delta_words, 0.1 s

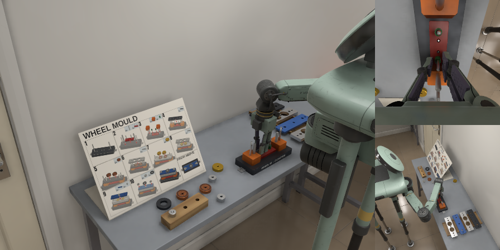R 291 797 1188, 0 100 0, 63 0 -78, 22. Base. Camera 865, 0 50 86, 100 0 0

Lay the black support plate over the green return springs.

R right 1 up 42 away 3 B500500500
